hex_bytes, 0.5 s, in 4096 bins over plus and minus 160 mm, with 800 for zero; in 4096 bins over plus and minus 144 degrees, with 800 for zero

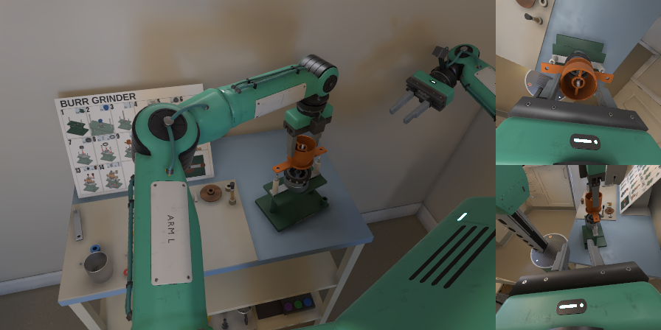R 416 538 729, -75 48 -46, -52 -1 85, 36. L 158 596 658, 0 100 1, 86 0 52, 67. Base. Camera 841, 2 71 70, 100 -3 0

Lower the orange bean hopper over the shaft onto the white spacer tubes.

8027FE800800800800ACB7FF7F885D8008008007BB800800800
